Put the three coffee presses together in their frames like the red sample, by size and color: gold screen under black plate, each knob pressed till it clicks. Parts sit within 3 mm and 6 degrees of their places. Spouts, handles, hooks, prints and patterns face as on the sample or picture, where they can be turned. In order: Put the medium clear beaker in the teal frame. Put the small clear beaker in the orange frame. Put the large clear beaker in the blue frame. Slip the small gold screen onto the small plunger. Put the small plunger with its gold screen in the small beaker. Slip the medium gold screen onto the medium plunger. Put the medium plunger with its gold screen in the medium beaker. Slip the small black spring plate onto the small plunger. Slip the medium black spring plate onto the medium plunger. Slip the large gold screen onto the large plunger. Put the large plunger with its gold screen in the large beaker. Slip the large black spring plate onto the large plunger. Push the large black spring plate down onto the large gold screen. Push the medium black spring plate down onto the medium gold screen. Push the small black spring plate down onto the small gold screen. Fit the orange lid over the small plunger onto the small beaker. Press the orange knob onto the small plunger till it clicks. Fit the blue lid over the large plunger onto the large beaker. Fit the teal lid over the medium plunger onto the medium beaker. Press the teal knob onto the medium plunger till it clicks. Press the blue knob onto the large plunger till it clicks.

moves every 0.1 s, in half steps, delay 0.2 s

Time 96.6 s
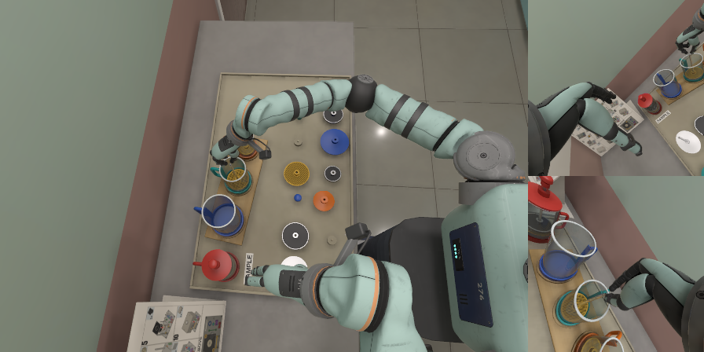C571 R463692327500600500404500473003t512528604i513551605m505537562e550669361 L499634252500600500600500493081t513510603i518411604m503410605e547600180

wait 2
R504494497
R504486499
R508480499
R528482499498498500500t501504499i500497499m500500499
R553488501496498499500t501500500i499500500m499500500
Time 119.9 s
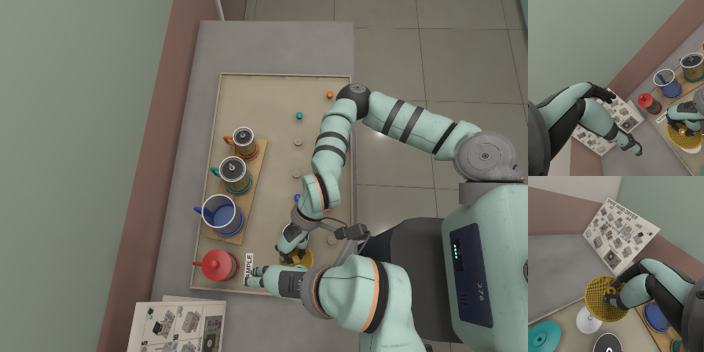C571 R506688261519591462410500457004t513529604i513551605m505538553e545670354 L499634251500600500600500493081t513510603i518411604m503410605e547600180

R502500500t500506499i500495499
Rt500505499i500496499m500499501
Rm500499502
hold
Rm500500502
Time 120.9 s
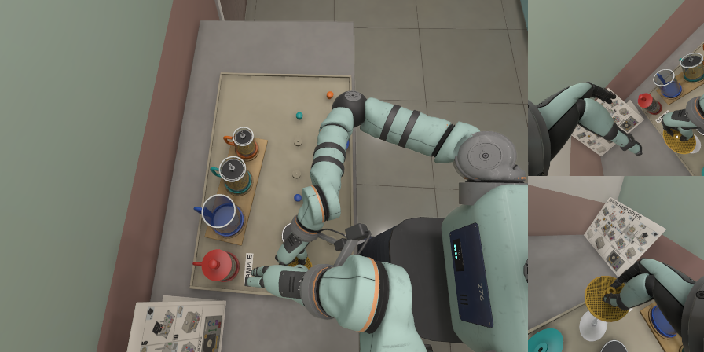C571 R506691258518591462410500457004t513529605i513552605m505537555e544672352 L499634252500600500600500493081t513510603i518411604m503410605e547600180

R504512499
R502516500e504522497
R502524500
R502540500
R502558500
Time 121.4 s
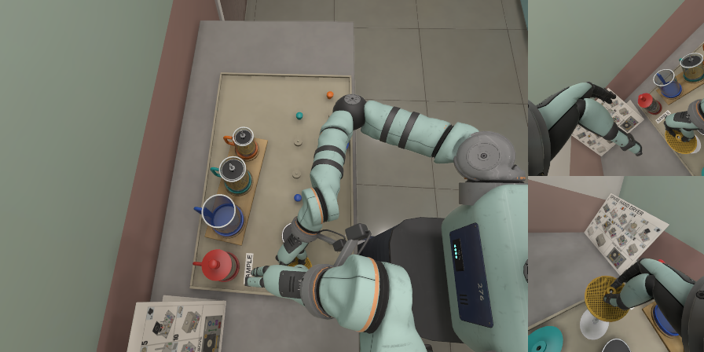C571 R506696258518591462410500457004t513529605i513552605m505537555e545676352 L499634252500600500600500493081t513510603i518411604m503410605e547600180

R502570500
R504574499
R504574497
R502572500
R502568500
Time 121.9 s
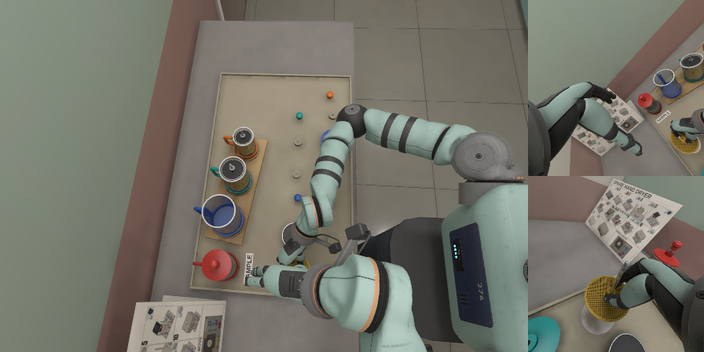C571 R506714258519590462410500457004t513529605i513552605m505537555e549687352 L499634252500600500600500493081t513510603i518411604m503410605e547600180

R502556500
R502540500
R504524499
R502512500
hold
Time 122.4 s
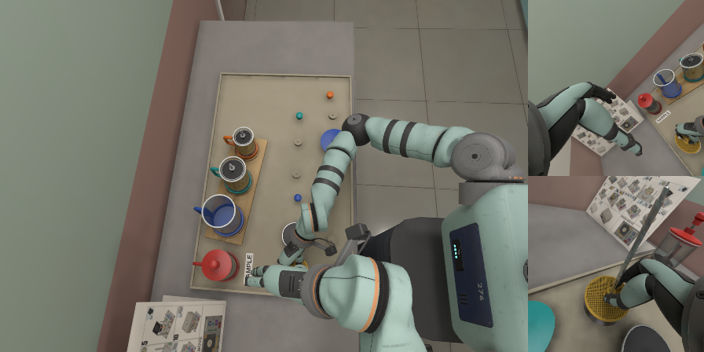C571 R506730258519590462410500457004t513529605i513552605m505537555e554697350 L499634252500600500600500493081t513510603i518411604m503410605e547600180

hold
Rt500506498i501494498
Rt500507498i501493498m500500499
Rt500504499i500496499
Rt500501500i500501500m500500501
R502496500t500499500m500500501
Rt500498500i500502500
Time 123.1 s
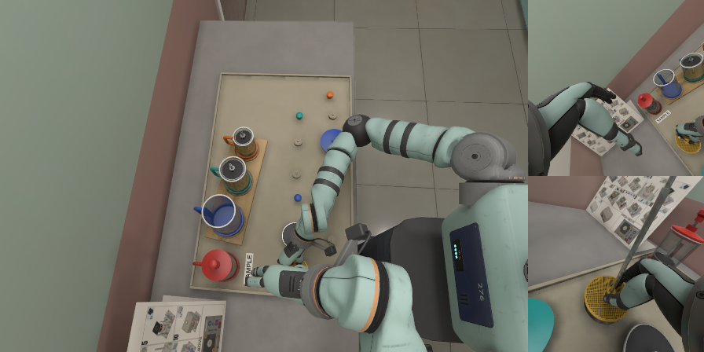C571 R506731258518591462410500457004t513529605i513552605m505537555e555698350 L499634252500600500600500493081t513510603i518411604m503410605e547600180

R502490498t500497500i500502500
R502480498t500497500i500503500
R502464500502500502500t500496500i500503500
R504442499505500503500t500496500m500500502
R504428497507500503500
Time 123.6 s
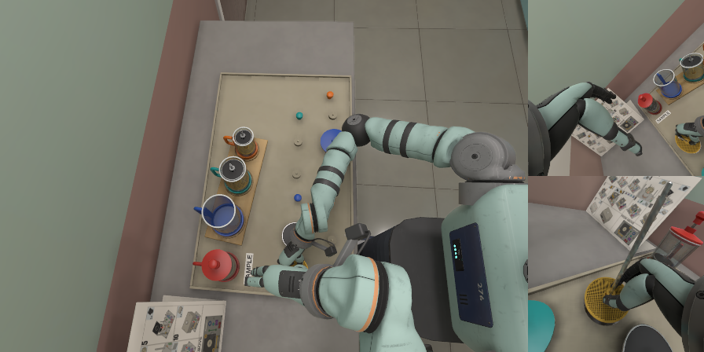C571 R506730258518591462410500457008t513526605i513555605m505537556e554697350 L499634252500600500600500493081t513510603i518411604m503410605e547600180

R502422498507500503500m500498504
R502428498509500503500i500499500m500499504
R504444497511500504500i500499500m500500504
R504456497515500508500t500503500m500501503
R503462495524500512500t500507499i500495499m500501501
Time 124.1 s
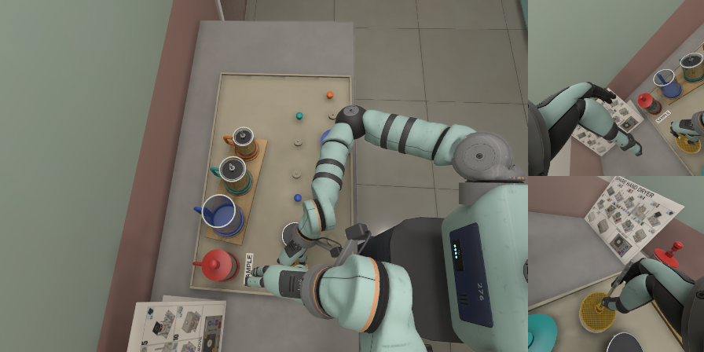C571 R506712258516593467410500457012t513522605i513557605m505536559e547685350 L499634252500600500600500493081t513510603i518411604m503410605e547600180

R503466493529500514500t500502500i500499500m500500501
R503464493531500515500t500505499i500495499
R505468493527500514500t500498500i500500501
R503474495520500511500t500502500i500499500
R504484497513498506500t500497500
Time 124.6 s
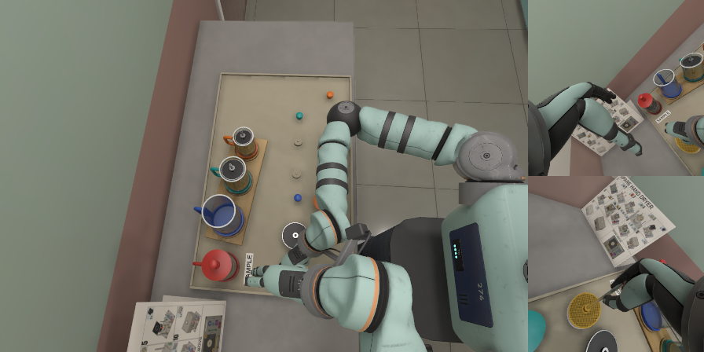C571 R506702257505599489410500457007t513526604i513554605m505536562e540671344 L499634252500600500600500493081t513510603i518411604m503410605e547600180

R502492500
hold
Ri500501500
hold
hold
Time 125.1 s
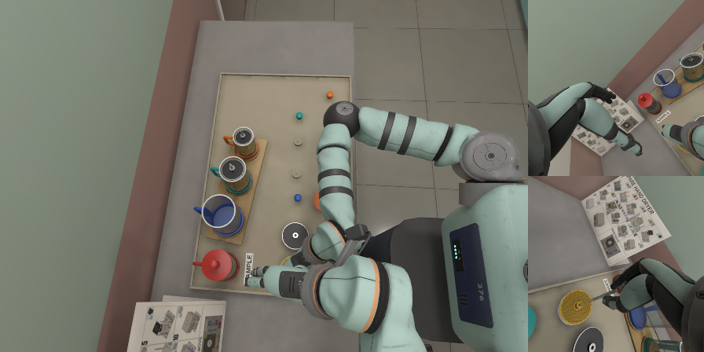C571 R506699257500600500410500456008t513525604i513553605m505536562e537665341 L499634251500600500600500493081t513510603i518411604m503410605e547600180

hold
R504498499
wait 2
Rt500501500i500499500
R502496500502502500500t500503500i500498500
Rt500501500i500499500
R502498500500500500500t500503500i500497500
Rt500503500i500497500
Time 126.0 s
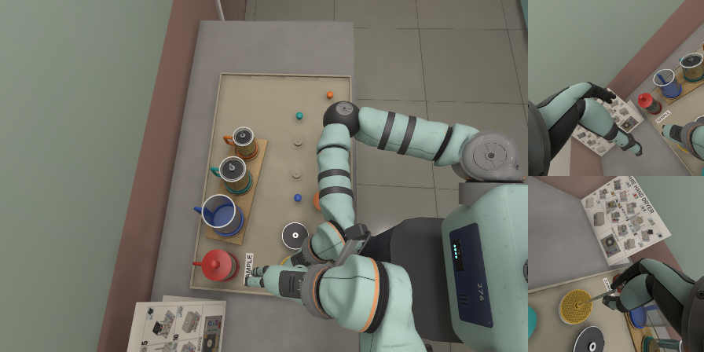C571 R506699257500600500410500457007t513525604i513553605m505536562e537665341 L499634252500600500600500493081t513510603i518411604m503410605e547600180

Ri500496500
Rt499503500i500496500
Rt499503500i500496500
Rt499503500i500496500
Rt500503500i501496500
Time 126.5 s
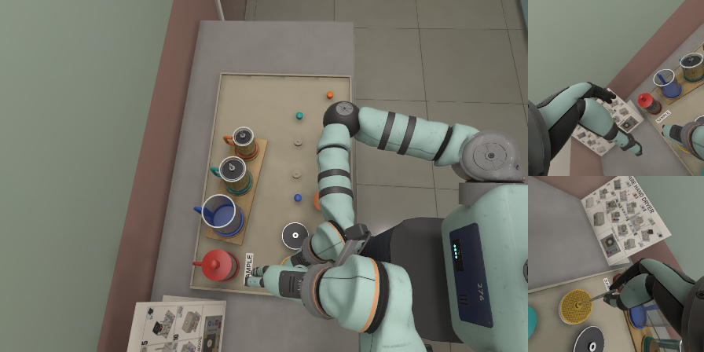C571 R506699257500600500410500457001t513529604i513549605m505536562e537665341 L499634252500600500600500493081t513510603i518411604m503410605e547600180

Rt500504500i500498500
Rt501502499i501497499
Rt501503499i501496499m500500498
Rt501504499i501494499m500500497
hold
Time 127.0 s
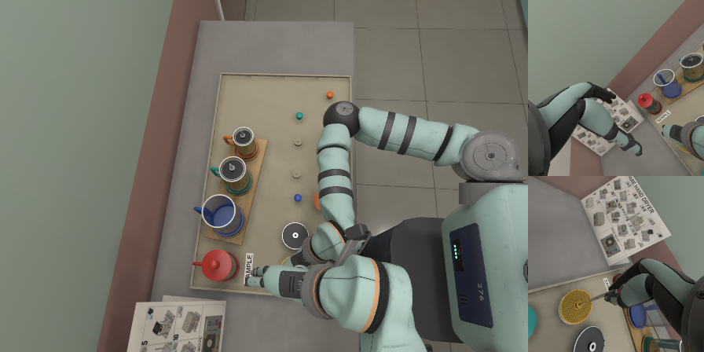C571 R506699257500600500410500457000t513531604i514547606m505536562e537665341 L499634251500600500600500493081t513510603i518411604m503410605e547600180

Ri500495498m500500497
Rt500505499
hold
hold
R502494500
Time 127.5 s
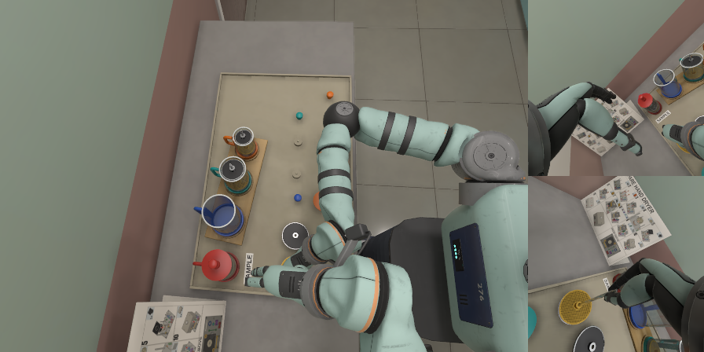C571 R506699257500600500410500457000t513531605i514546605m505537558e537665341 L499634251500600500600500493081t513510603i518411604m503410605e547600180

R502492500
R502490500e500504498
R502486502
R500478502
R498470502
R495462505500502500500
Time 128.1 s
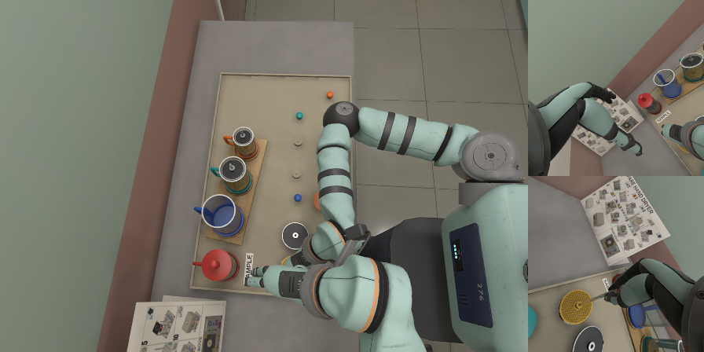C571 R506697257500600500410500457000t513531605i514546605m505537558e537665341 L499634251500600500600500493081t513510603i518411604m503410605e547600180

R489454508500504500500
R484446513500504500500
R479438518500504500500
R470434525500504500500
R462430531500504500500
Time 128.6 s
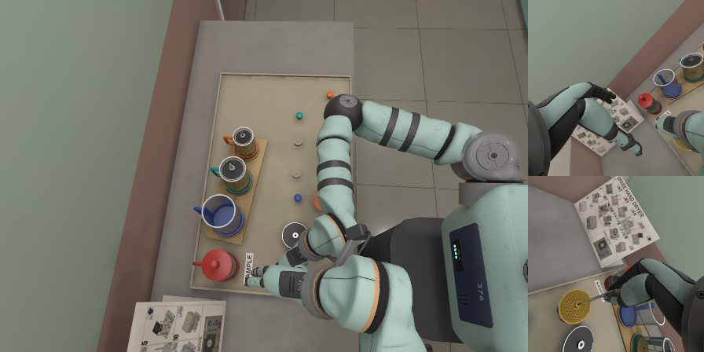C571 R503687259500600500409500459000t513531605i514546605m505537558e537657341 L499634251500600500600500493081t513510603i518411604m503410605e547600180

R457430533500506500500
R450432539500506502500
R442438542500506502500e502484500
R437442547500508500500e499490494
R435450549500508500500
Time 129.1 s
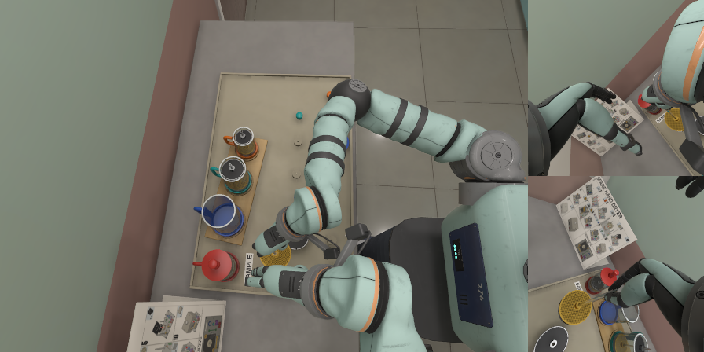C571 R491669268500600500407500463000t513531605i514546605m505537558e538647343 L499634252500600500600500493081t513510603i518411604m503410605e547600180

R435458549500506502500
R435468549500506502500
R437476547502506502500
R444484542503506504500
R449492537
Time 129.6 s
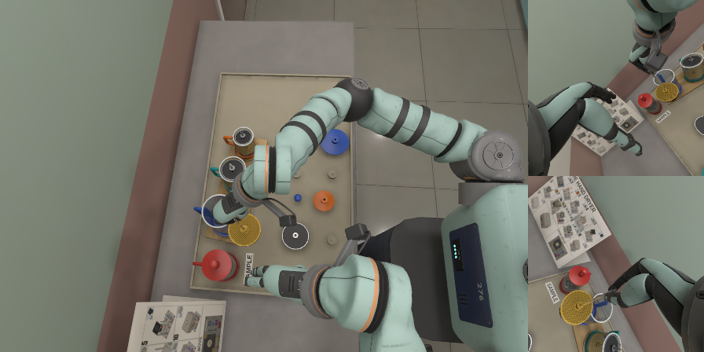C571 R472656282501600499405501469000t513531605i514546605m505537558e538644341 L499634252500600500600500493081t513510603i518411604m503410605e547600180

R459500531500504502500
R466504526
R475506518
R484508513
R491506508
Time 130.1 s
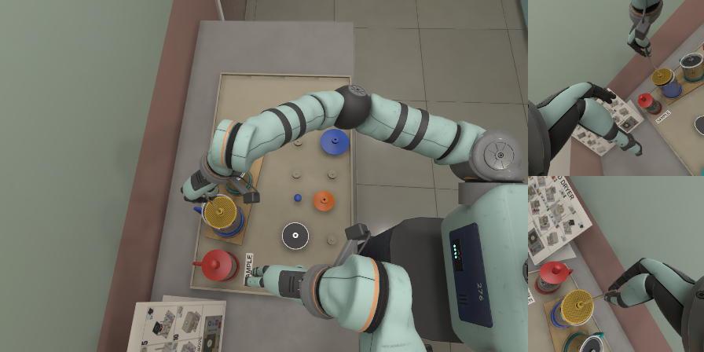C571 R458655292501600500404501472000t513531605i514546605m505537558e536643336 L499634252500600500600500493081t513510603i518411604m503410605e547600180

R497504505500502502500
R500502502
R502502500
hold
hold
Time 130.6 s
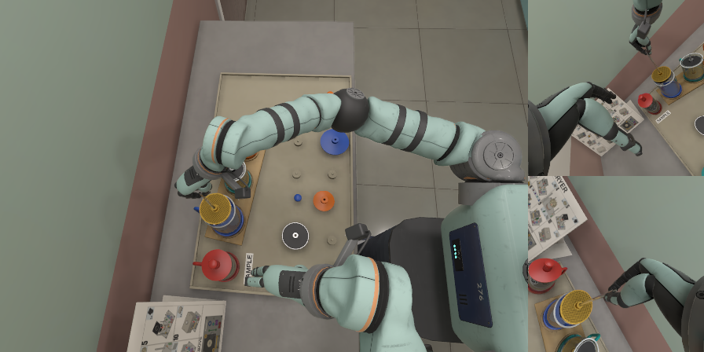C571 R455658295500600500404500473000t513531605i514546605m505537558e535644335 L499634252500600500600500493081t513510603i518411604m503410605e547600180

hold
hold
Rt501505498i501496499
R504494499
hold
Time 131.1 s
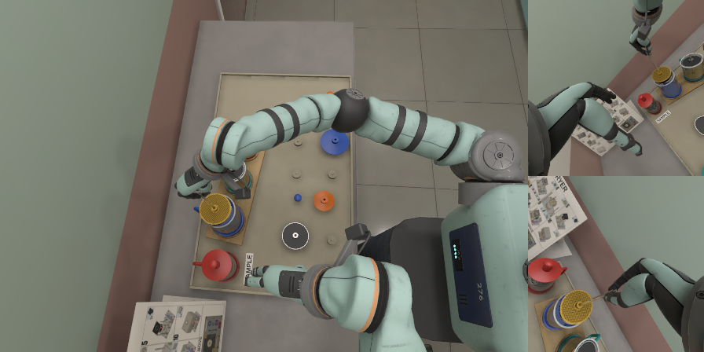C571 R455658295500600500404500473000t513531605i514546605m505537558e535645335 L499634252500600500600500493081t513510603i518411604m503410605e547600180

hold
R504496499
hold
hold
R504498499
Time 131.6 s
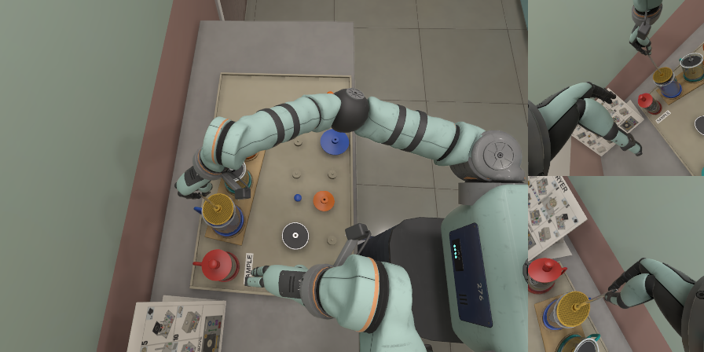C571 R455658295500600500404500473000t513532604i514546606m505537558e535645335 L499634252500600500600500493081t513510603i518411604m503410605e547600180

R502500500
R502500498
R502500498
R502500500
R502500500
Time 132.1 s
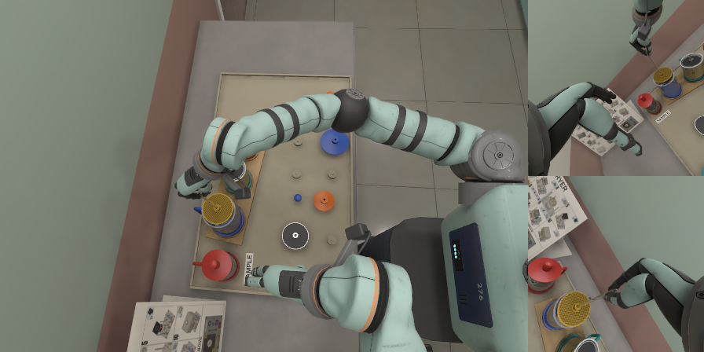C571 R455659295500600500404500473000t513532604i514546606m505537558e535645335 L499634252500600500600500493081t513510603i518411604m503410605e547600180

R502500498
R502502498
R502504500
R502508500
hold
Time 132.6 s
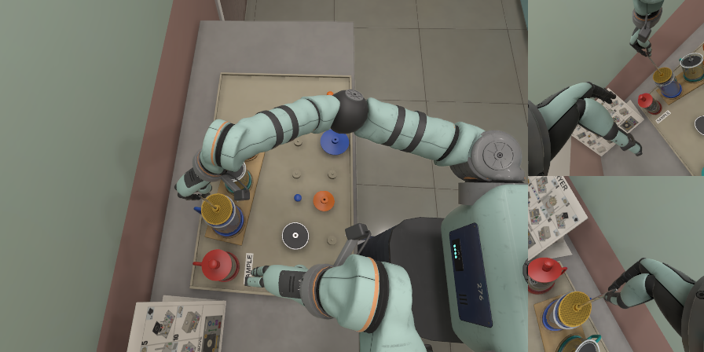C571 R454660295500600500404500473000t513532604i514546606m505537558e535646335 L499634252500600500600500493081t513510603i518411604m503410605e547600180

hold
hold
hold
hold
R504506499
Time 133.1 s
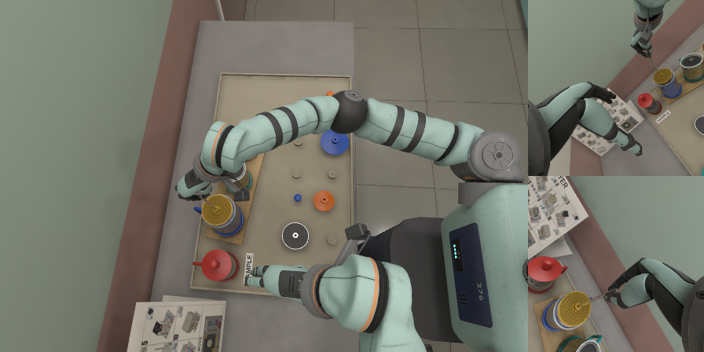C571 R454661295500600500404500473000t513532604i514546606m505537558e535647335 L499634252500600500600500493081t513510603i518411604m503410605e547600180

R504518499
R506532499
R506546501
R506560501
R506572499
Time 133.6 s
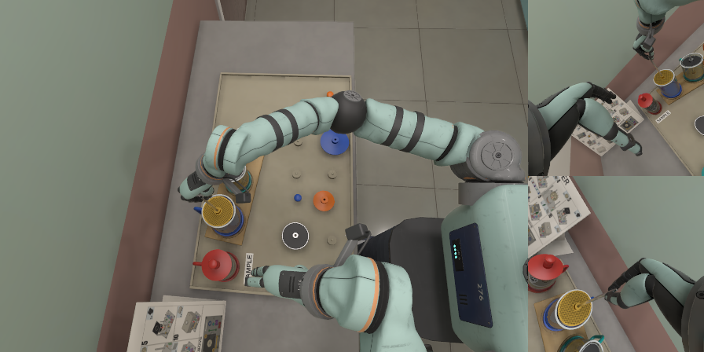C571 R455666295500600500404500473000t513532604i514546606m505537558e535649337 L499634251500600500600500493081t513510603i518411604m503410605e547600180

R506574501
R506570501t500502500
R506560501
R506546499t500502501i500498500m500500505
R506530499t500501501i500500501
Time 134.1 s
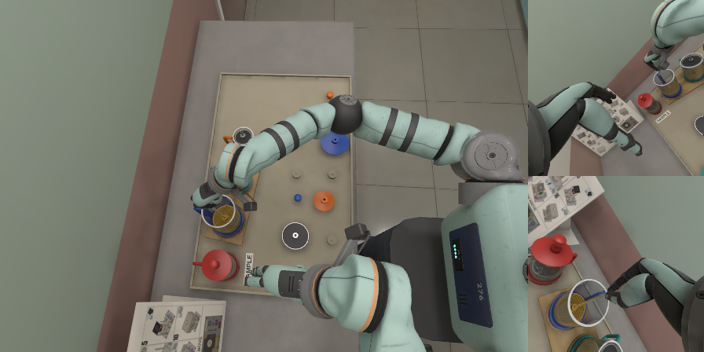C571 R456685295500600500404500473000t513534604i514544605m505537558e537661342 L499634252500600500600500493081t513510603i518411604m503410605e547600180

R504520499t501503499i500496499m500500503
R502508500t501504498i501494498m500500499
Rt501505499i501494498m500500497
Rt500505499
Ri500499499
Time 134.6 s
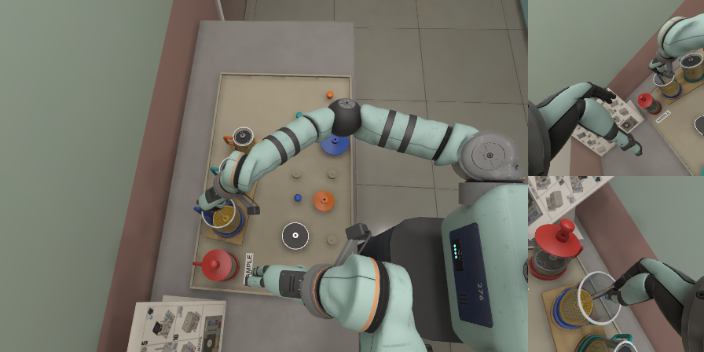C571 R456694295500600500404500473000t513534604i514542605m505536561e538666343 L499634252500600500600500493081t513510603i518411604m503410605e547600180

Rt500505499i499500500m500500501
hold
Ri500499500m500500502
Rt501507498i501495498m500500501
Ri501495498m500500499
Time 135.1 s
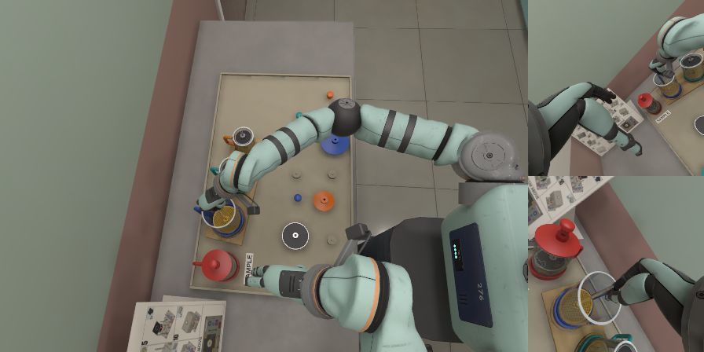C571 R456694295500600500404500473000t512534605i514543605m505536560e538666343 L499634252500600500600500493081t513510603i518411604m503410605e547600180

hold
Rm500500498
Rt501502499i500498499m500500499
Rt500495499i499505500m500500502
Rt500490500i499509500m500500503
Ri499509500
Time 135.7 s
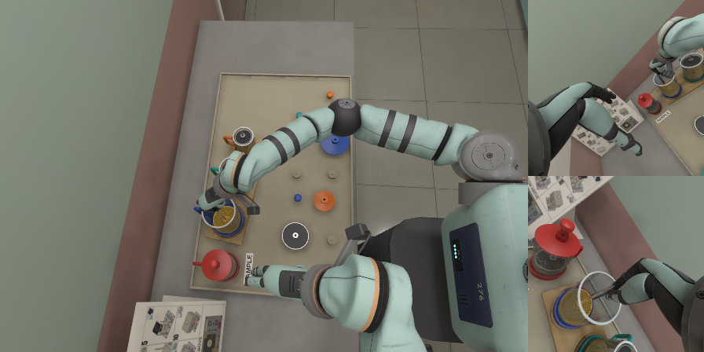C571 R456694295500600500404500473000t512535605i514544605m505536559e538666343 L499634252500600500600500493081t513510603i518411604m503410605e547600180

Ri499506500
hold
hold
hold
hold
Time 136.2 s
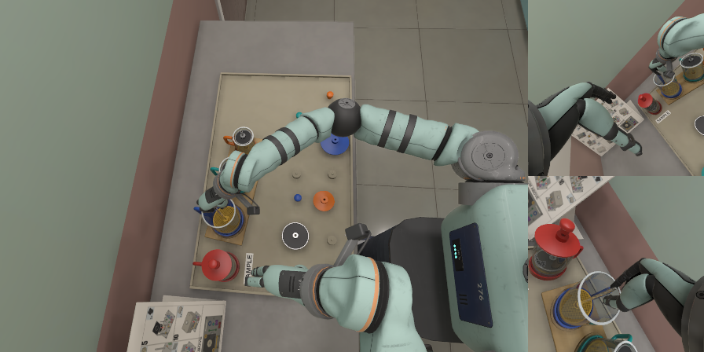C571 R456694295500600500404500473007t512525605i513553605m505536562e538666343 L499634252500600500600500493081t513510603i518411604m503410605e547600180

R502492498
R502482498
R504472499
R510466498
R521466494498500498500i500501500
R545482491495500497500
R568504485493500497500t501498500i500502500
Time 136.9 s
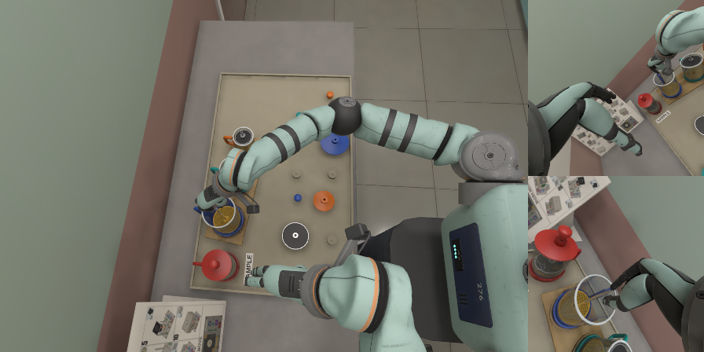C571 R457689295500600500404500473007t512525605i513553605m505536562e538663343 L499634252500600500600500493081t513510603i518411604m503410605e547600180

R586522482489500498500
R596536478487498496500i500502500
R596546478487498496500t500498500i500502500
R594552478487500494500t500498500i500503500
R590560479487500494500
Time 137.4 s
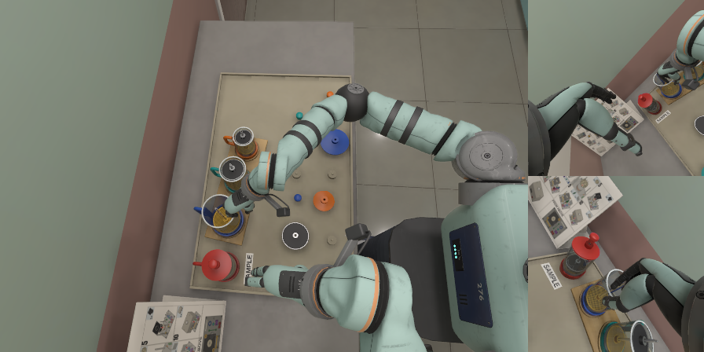C571 R475692290502600493404499473009t513524605i513554605m505536562e545667354 L499634252500600500600500493081t513510603i518411604m503410605e547600179

R586566480487498494500t500498500i500502500
R580572483487498494500
R570578484489500494500t500498500i500502500
R555580487491500495500
R539574492493500497500
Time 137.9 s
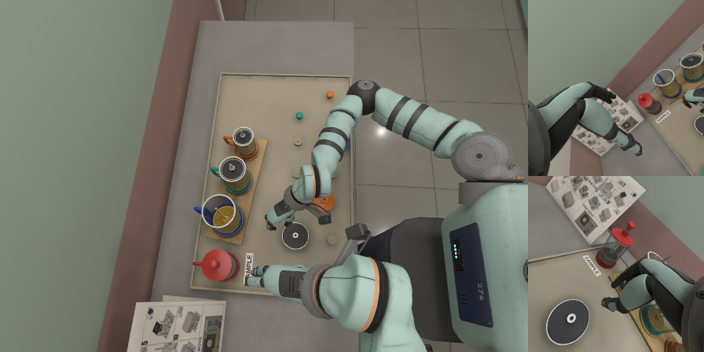C571 R499710285505598480404500473013t513521605i513557605m505536562e556679364 L499634252500600500600500493081t513510603i518411604m503410605e547600180

R523556494496500499500
R510534496
R504514497
hold
hold
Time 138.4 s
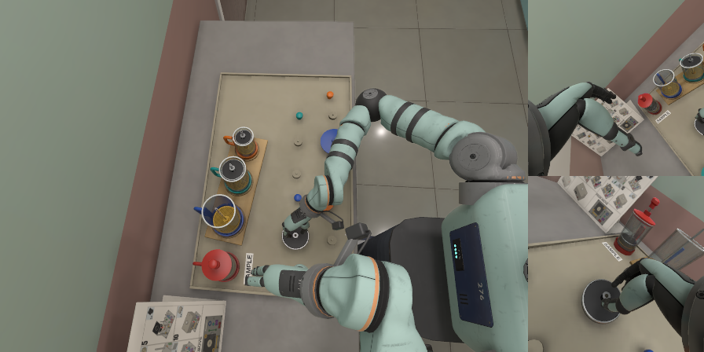C571 R508727283507597475404500473015t513520605i513559605m505536562e564691365 L499634252500600500600500493081t513510603i518411604m503410605e547600180

hold
hold
R500498500
hold
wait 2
R500506498t500503500i500498500
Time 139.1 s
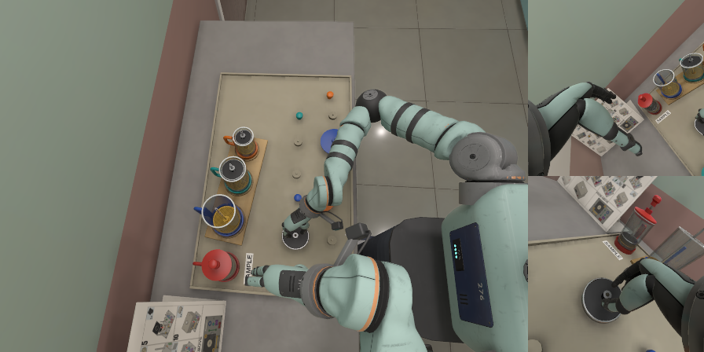C571 R508728283507597475404500473015t513520605i513559605m505536562e564691365 L499634252500600500600500493081t513510603i518411604m503410605e547600180

R500514498t500507499i500494499m500500499
R502516498t500503500i500499500m500500501
R502514498500500502500t500502500i500499500
R502508498t500503500i500497500m500500501
R502502500t500504500i500496500
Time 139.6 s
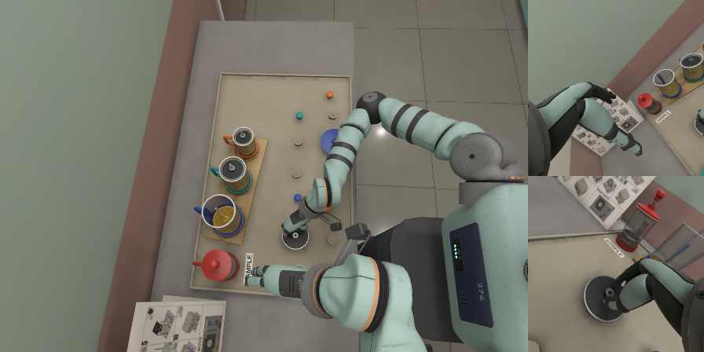C571 R508732283507597475404500473009t513524604i513556605m505536562e565693365 L499634252500600500600500493081t513510603i518411604m503410605e547600180

hold
Rt500504500i500496500
Rt500502500i500499500
R500500498t500506498i500495498m500500499
R502492498t500510497i501492497m500500497
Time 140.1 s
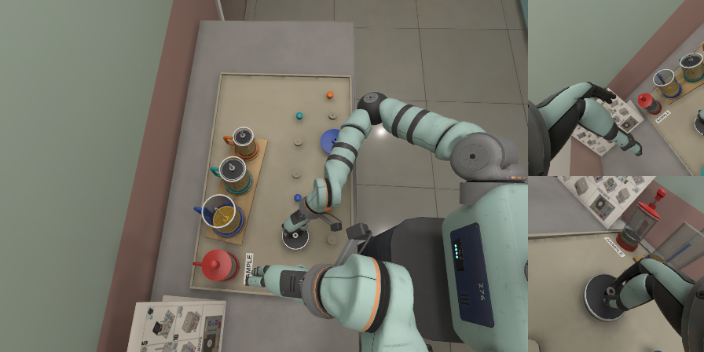C571 R508732283507597475404500473006t513526605i513553605m505536563e565694364 L499634252500600500600500493081t513510603i518411604m503410605e547600180

R502480498t500512496i501490497
R500462498t501507498i501494499m500500497
R496448501t501504499i500497499m500500497
R484430503t501503499
R473416507m500500497
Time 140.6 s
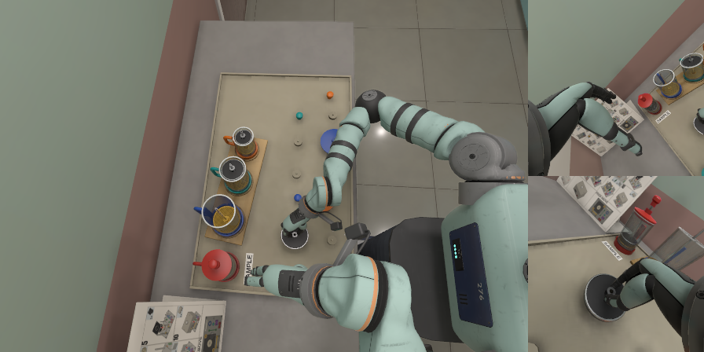C571 R507727283507597475404500473003t512528604i513552605m505537560e564692365 L499634252500600500600500493081t513510603i518411604m503410605e547600180

R459412509
R449414510t501505499i501495499m500500498
R441416512t501507498i501494498m500501498
R435420513t501508498i501493498
R431428513t501509498i501492498m500500498
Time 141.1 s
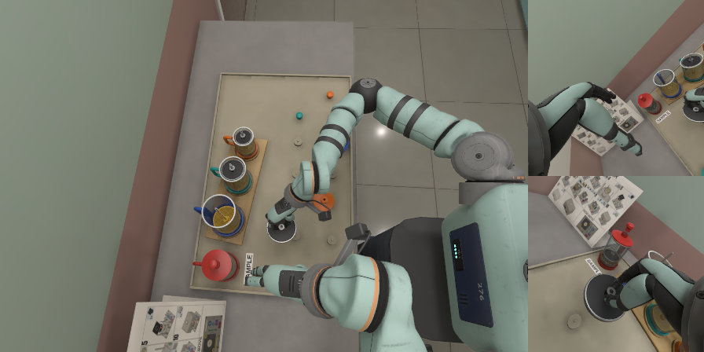C571 R496705285507597475404500473004t513528604i513552605m506537556e556678365 L499634252500600500600500493081t513510603i518411604m503410605e547600180

R428430516t501510497i501491497m500500498
R426436516
R422442517t502510497i502489497
R418452520i502490497
R418464518
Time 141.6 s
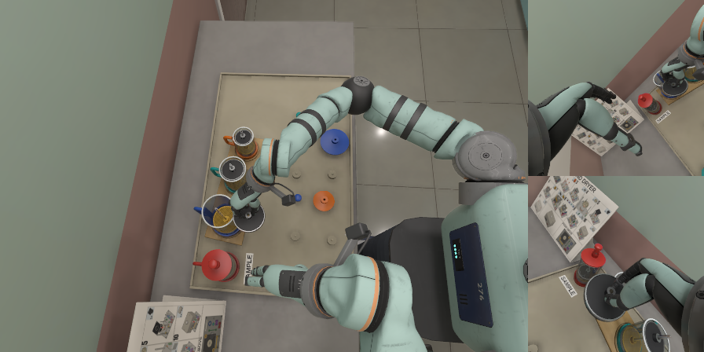C571 R475686290508597475404500472003t513529604i513551605m506537553e547666358 L499634252500600500600500493081t513510603i518411604m503410605e547600180

R432486515
R449506510
R473518507
R490520504
R500512502t501509497i501492497
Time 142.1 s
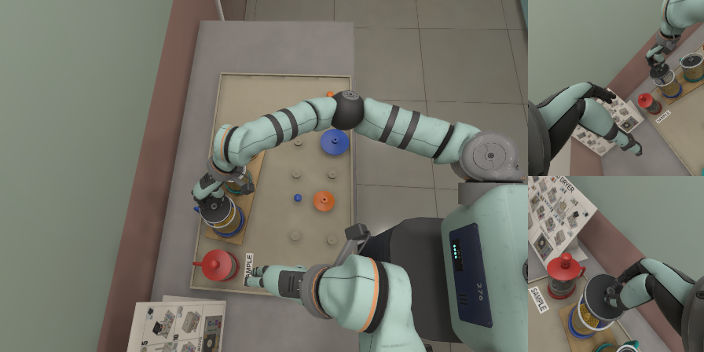C571 R456682294508597475404500472003t513529604i514551605m506537553e539661345 L499634252500600500600500493081t513510603i518411604m503410605e547600180

Rt501505499i500495499
Rt501504499i500496499m500500501
R502498498
R502500498m500500502
R504502499500500502500
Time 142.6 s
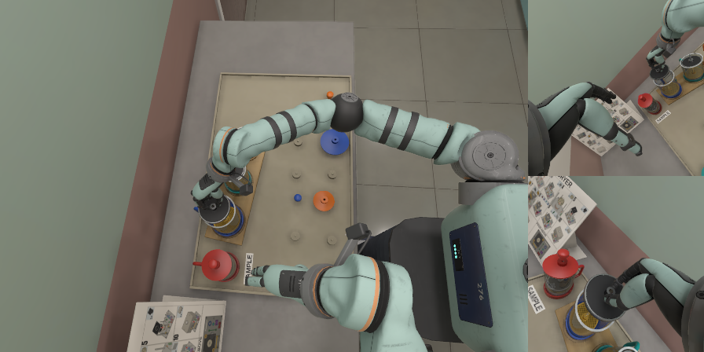C571 R456684295507597475404500473004t513528604i513552605m506537553e538663345 L499634252500600500600500493081t513510603i518411604m503410605e547600179

R506506499502500502500
R504510499502500502500
R504510499
R504510499
R502512500
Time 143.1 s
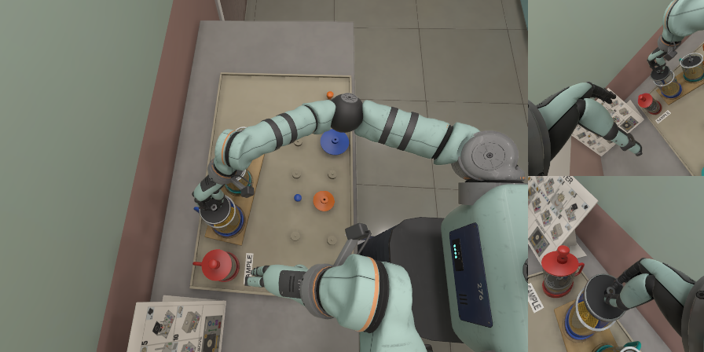C571 R456687295506597476404499473004t513528604i513552605m506537555e539664345 L499634252500600500600500493081t513510603i518411604m503410605e547600180

R502516500
R504520499
R504524499
R504526501
R504522499
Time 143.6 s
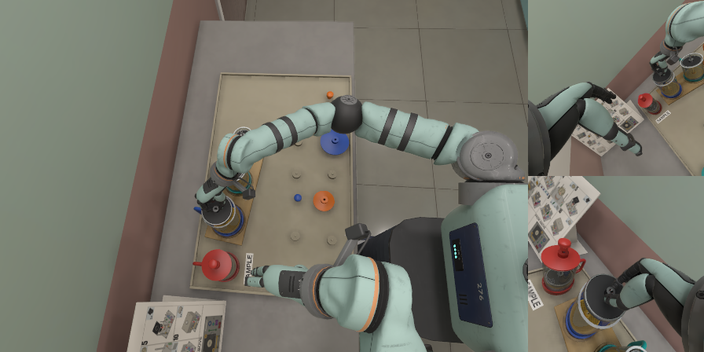C571 R456692295506597476404499473004t513528604i513552605m506537555e539667346 L499634252500600500600500493081t513510603i518411604m503410605e547600180

R502516500
R502514500
R504514499
R502510498t500505498i500494498
Rt500506499i501492498
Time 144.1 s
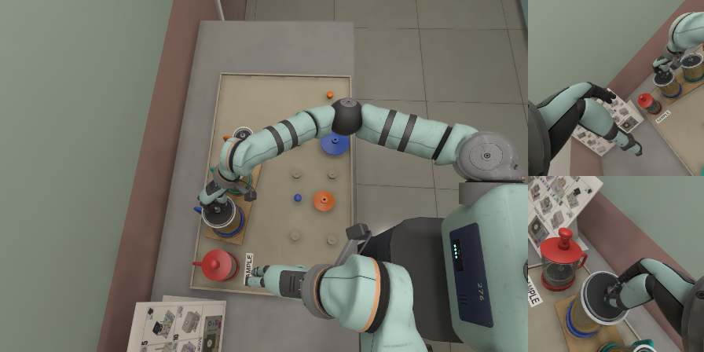C571 R456698295505597476404499473004t513528604i513552605m506537555e540670346 L499634252500600500600500493081t513510603i518411604m503410605e547600180

Rt500507498i501492497m500500499
Rt501509498i502491497m500500498
Rt501507498i501493498m500500499
R504500497t500502500i500498500
R504498497t500499500i500501500m500500501
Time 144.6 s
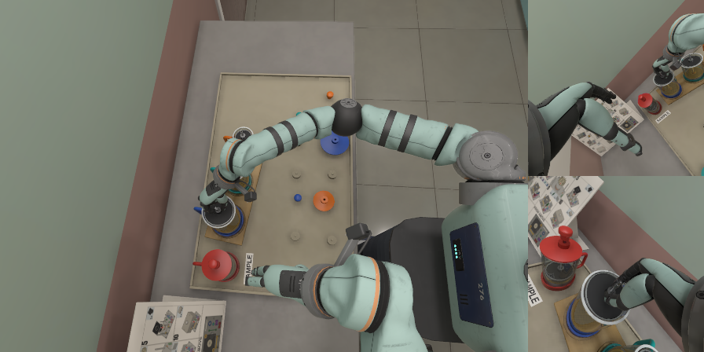C571 R456699295506597476404499473004t513528604i513551605m506537554e540671346 L499634252500600500600500493081t513510603i518411604m503410605e547600180

R502496498t500498500i500502500
R504494497t500498500i500502500m500500501
R504484497t500497500i500503500
R504470499t501497500i500503500
R504450499502502498500t500496500m500500502
R504438497505504493500m500499505
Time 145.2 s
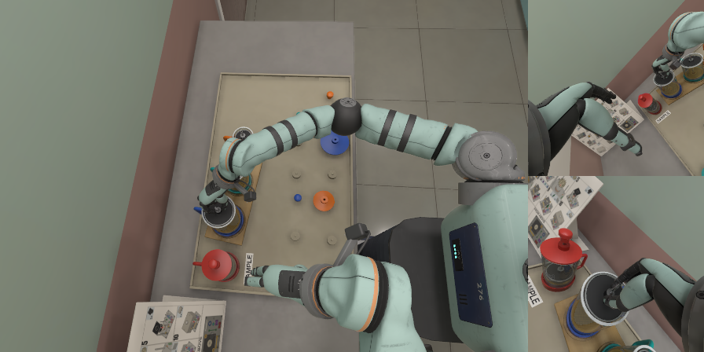C571 R456697295506597476404499473008t513525605i513554605m506537555e540670346 L499634252500600500600500493081t513510603i518411604m503410605e547600180

R510444496510508486500m500499506
R517456495515512477500i500501500m500500502
R521466494516512473500m500500502
R526472496517512471500m499500502
R528476495516512471500
